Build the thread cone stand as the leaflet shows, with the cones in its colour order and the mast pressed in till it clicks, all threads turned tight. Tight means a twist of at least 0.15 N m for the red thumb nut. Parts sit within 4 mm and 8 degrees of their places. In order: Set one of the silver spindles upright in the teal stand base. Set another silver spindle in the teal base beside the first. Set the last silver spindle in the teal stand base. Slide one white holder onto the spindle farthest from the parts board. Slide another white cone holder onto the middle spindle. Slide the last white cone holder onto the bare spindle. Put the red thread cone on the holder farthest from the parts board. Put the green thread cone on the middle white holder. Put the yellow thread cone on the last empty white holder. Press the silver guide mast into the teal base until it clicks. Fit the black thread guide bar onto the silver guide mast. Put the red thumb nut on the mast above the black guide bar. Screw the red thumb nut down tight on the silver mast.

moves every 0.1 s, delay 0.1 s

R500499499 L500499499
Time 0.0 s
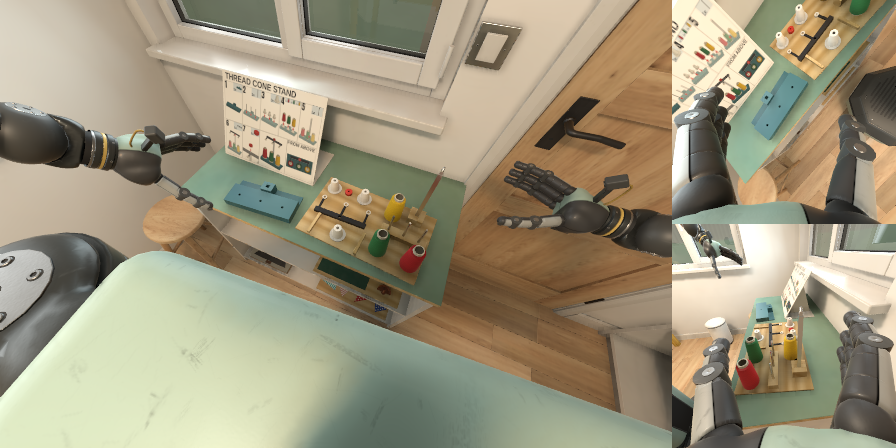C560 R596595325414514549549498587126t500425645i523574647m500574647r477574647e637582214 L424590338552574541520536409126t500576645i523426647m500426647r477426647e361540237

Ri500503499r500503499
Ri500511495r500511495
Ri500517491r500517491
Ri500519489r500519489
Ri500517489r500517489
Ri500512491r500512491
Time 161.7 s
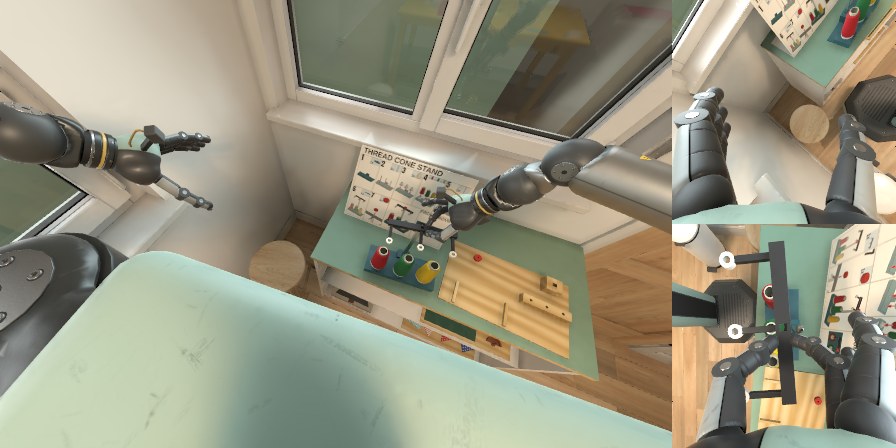C560 R567634327460591511527500596012t500485644i523578645m500515646r477578645e635549259 L424590338552575541520536409126t500576645i523426647m500426647r477426647e362539237

hold
R501499498
hold
hold
hold
R504500505501501501500
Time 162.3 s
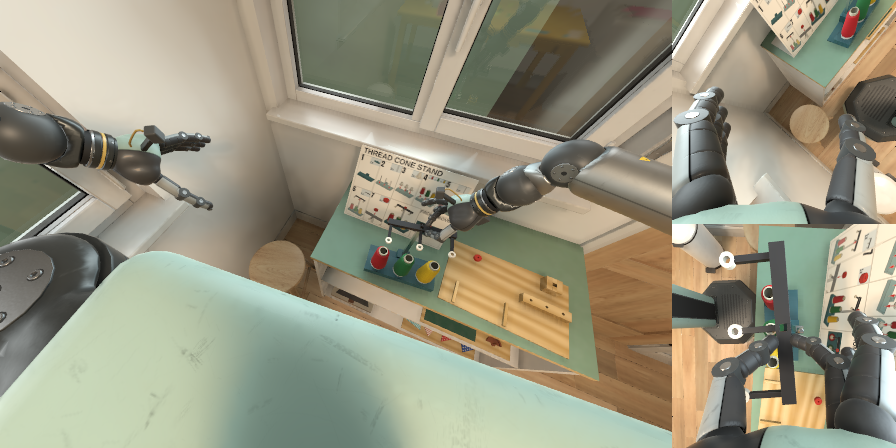C560 R567635327460591511528500596012t500485644i523578645m500515646r477578645e635549259 L424590338552575541520536409126t500576645i523426647m500426647r477426647e362539237

R508502510502502501500
R509504510501502501500
R507504507501501501500
R504502503501501500500
hold
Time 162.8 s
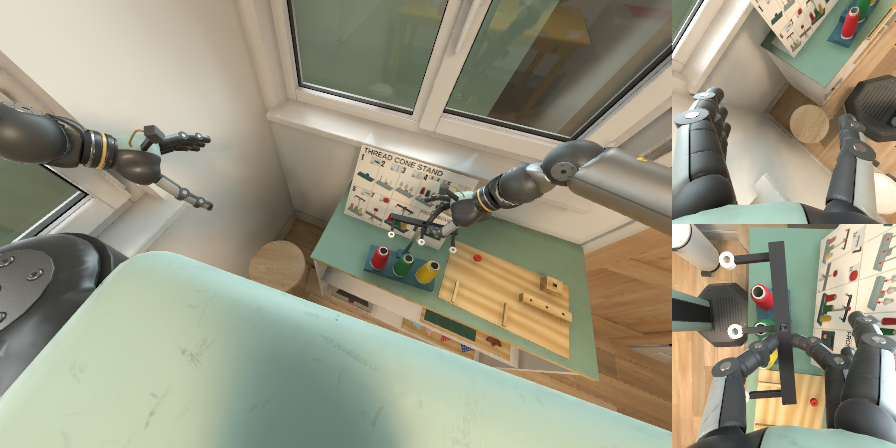C560 R570636332459590514530499595012t500485644i523578645m500515646r477578645e634551259 L424590338552575541520536409126t500576645i523426647m500426647r477426647e361539237

hold
R500499499
hold
hold
R499499499
hold
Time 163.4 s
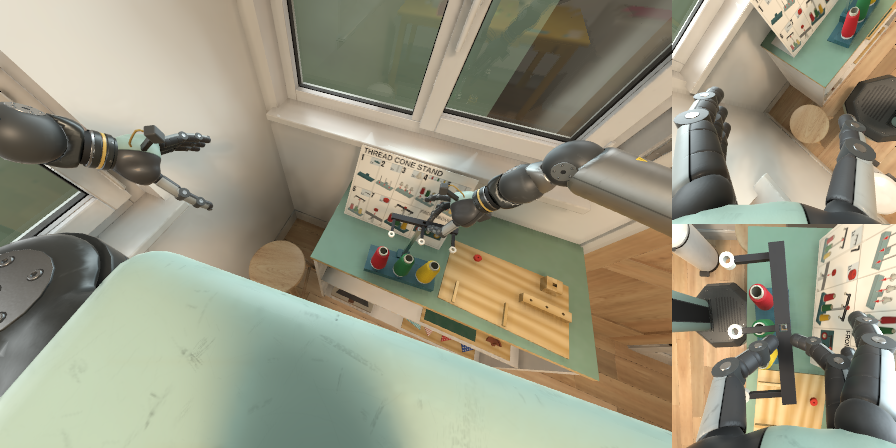C560 R570636332460590514531498595012t500485644i523578645m500515646r477578645e635551259 L424590338552575541520536409126t500576645i523426647m500426647r477426647e362539237

R500499499
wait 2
R501500499
R502501498
R502502498
R501502498
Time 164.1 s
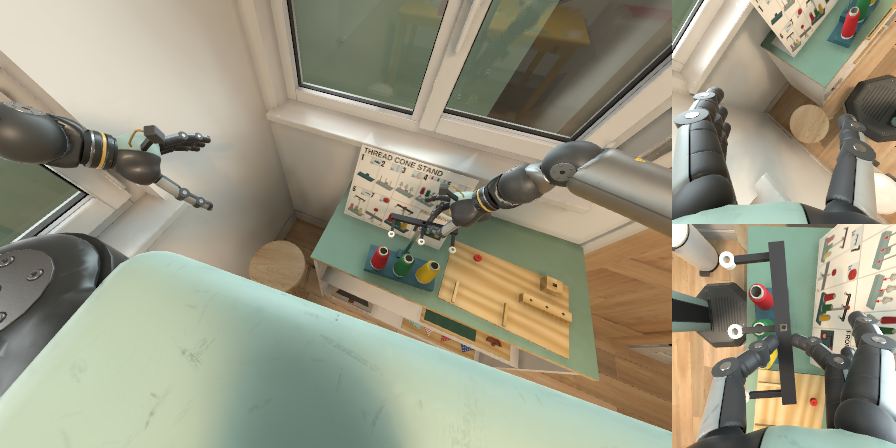C560 R571637332460590514531498595012t500485644i523578645m500515646r477578645e635551259 L424590338552575541520536409126t500576645i523426647m500426647r477426647e362539237

R500502498
R500503498
R500503499
R500504499
R500504499
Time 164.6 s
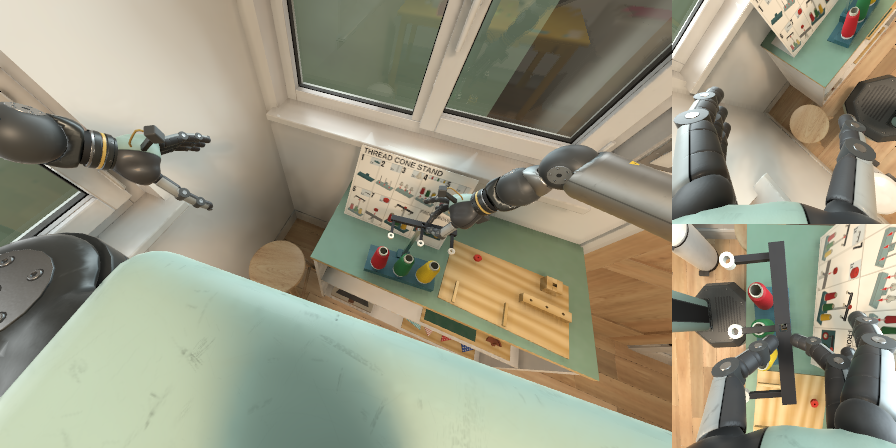C560 R571639332460590514531498595012t500485644i523578645m500515646r477578645e634552259 L424590338552575541520536409126t500576645i523426647m500426647r477426647e362539237

R501504499
R501504499
R500505498
R500505498
R500505499
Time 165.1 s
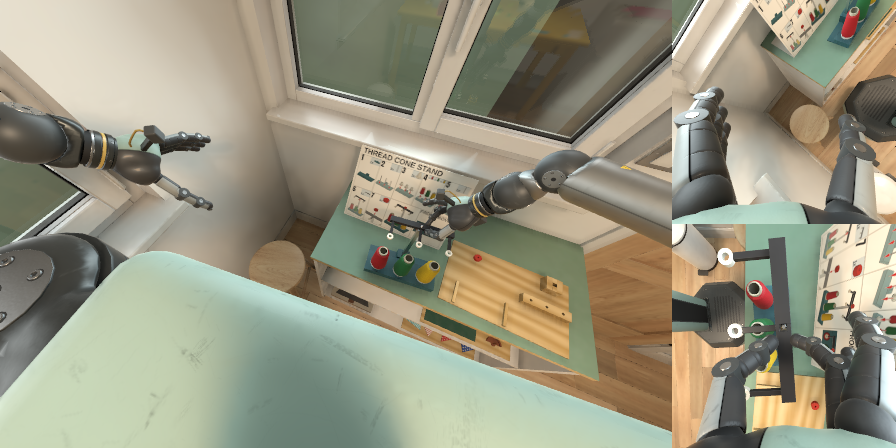C560 R571642332460590514530498595012t500485644i523578645m500515646r477578645e634553260 L424590338552575541520536409126t500576645i523426647m500426647r477426647e362539237

R500505499
R500505498e499500502
R501503498e499499502
R500499499e499501501
R500499499
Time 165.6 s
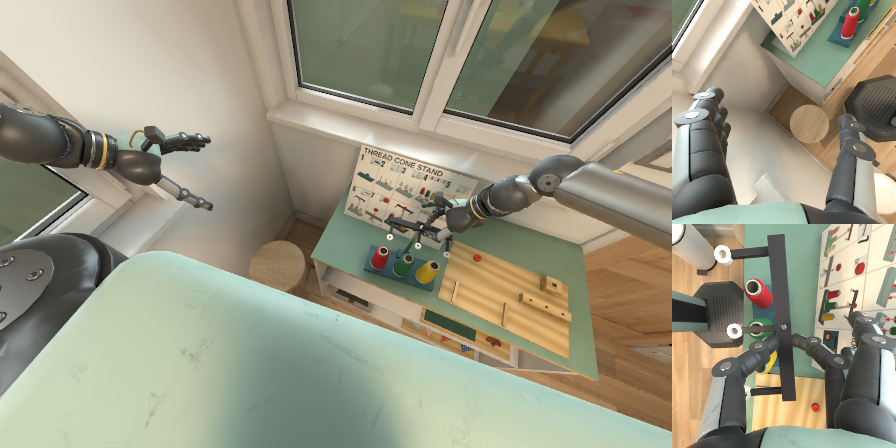C560 R571644332460590515531498595012t500485644i523578645m500515646r477578645e634554260 L424590338552574541520536409126t500576645i523426647m500426647r477426647e362540237

hold
hold
hold
hold
Rt500509496m500484493
